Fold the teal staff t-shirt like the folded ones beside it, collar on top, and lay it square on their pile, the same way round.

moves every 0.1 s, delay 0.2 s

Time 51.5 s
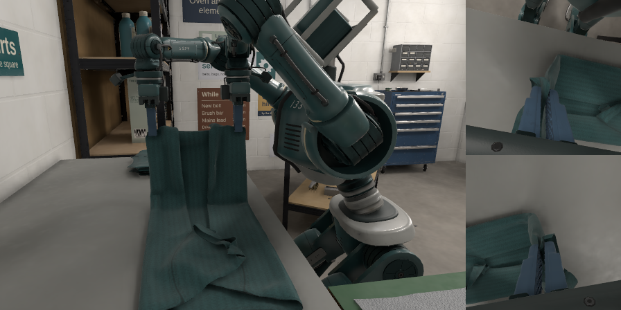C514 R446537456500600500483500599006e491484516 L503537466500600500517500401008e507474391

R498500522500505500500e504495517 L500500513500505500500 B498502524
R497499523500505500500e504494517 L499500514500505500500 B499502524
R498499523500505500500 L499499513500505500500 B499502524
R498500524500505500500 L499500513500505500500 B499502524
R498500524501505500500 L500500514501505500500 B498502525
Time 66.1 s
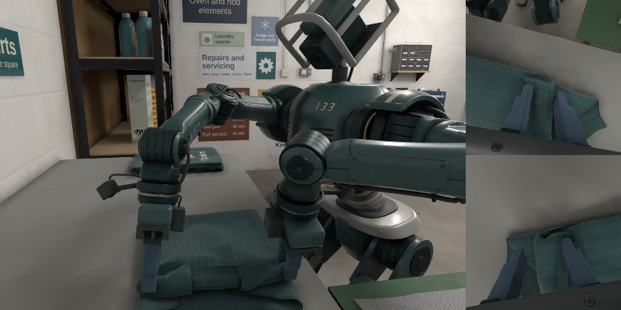C514 R466580360491596472483526595049e490517446 L523579370495597526517526405030e594525325

hold
hold
L500500499
R500499497498500500500 L501500496497500499500
R501498493496500500500 L501500493494500499500
R501497492494501501500 L501500493492500499500
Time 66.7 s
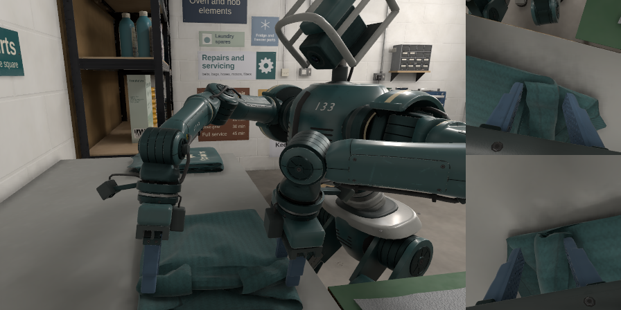C514 R466580359491596472483526595050e490517446 L523580369496597525517526405050e594525325

R502498491494501501500 L501501492492500499500e496494500
R501498491494500500500 L501501492492500499500
R502498491494500500500 L501500491493500499500
R502498490494501501500 L502500489494500499500
R502497487493501502500 L503500486495500499500
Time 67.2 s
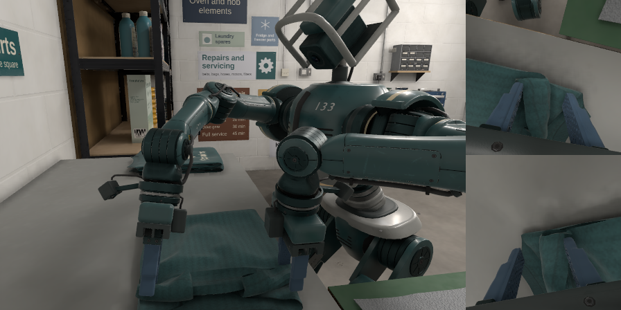C514 R466578355490592462484536592050e489517447 L523580365498599511517512402050e593523325

R503497485492502502500 L503500484496500499500
R503497484491502501500 L503499484496500499500
R502497485492501501500e499507498 L502499485496500499500
R502497487493501501500e499506500 L502498485496500499500
R502492498497500500500e496496505 L500492492
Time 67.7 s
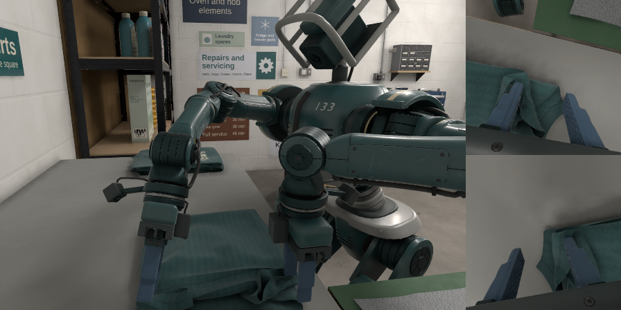C514 R467577348486586450485548587050e489516447 L525579357500600503517503402050e594523325

R502485512502499499500 L497484501
R501478523507499498500 L493477506
R502475529509499498500 L493473507
R502472532510498497500 L492469508
R502471534511498497500 L492467510
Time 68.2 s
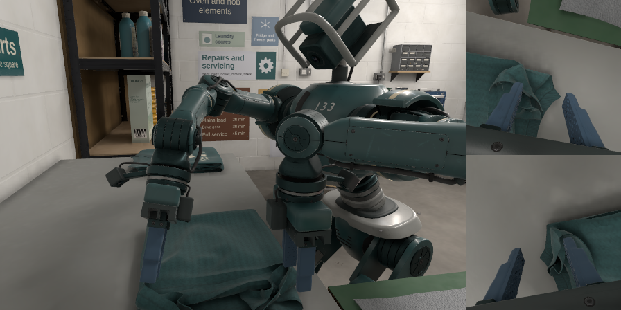C514 R469568354488588453485545588050e485509452 L523570356500600500517500402050e592520326

R502472533511498497500 L491468509
R503473532510498497500 L492469508e488483503
R503476527509498497500 L493473507
R502481522508498497500 L495479506
R501489512 L497488503
